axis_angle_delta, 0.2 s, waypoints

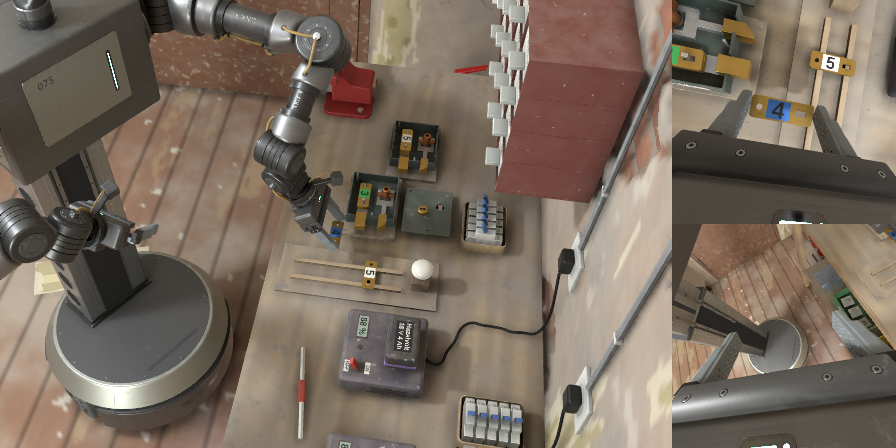R 354 -97 283, -30 69 -66, 94 32 -10, 110. L 564 279 68, 46 29 -84, 53 -85 0, 75. Base. Camera 1265 -528 1431, -41 47 -78, 74 67 1

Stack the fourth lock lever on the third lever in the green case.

right position: 0.0 0.0 0.0
left position: -1.6 5.6 -0.1; rotation: 0.08 0.07 0.99 0.4; gripper: 6.5
base: 0.0 0.0 0.0
